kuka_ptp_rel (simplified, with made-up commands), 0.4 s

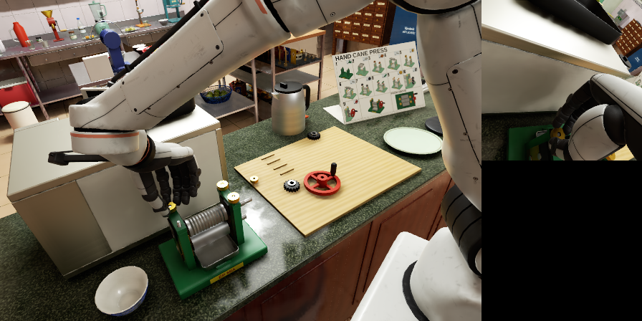R joints -31 21 100 -62 75 83, 604 179 190, -4 0 -100, 59 -81 -2, 16, tips 22 47 176, 30 84 178, 6 84 178, -18 79 173, -39 82 155. Torso joints 507. Base. Camera 124 412 626, 58 -59 -56, -75 -66 -9

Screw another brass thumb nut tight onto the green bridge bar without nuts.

PTP_REL {A1 -0.32, A2 2.15, A3 -2.92, A4 -0.74, A5 5.45, A6 2.07}
GRIP(0.7)
SET_thumb({thumb_x -0.6, thumb_y 1.0, thumb_z 0.8})
SET_middle({middle_x -0.1, middle_y -1.8, middle_z -0.5})
SET_little({little_x -0.2, little_y -1.3, little_z 0.0})
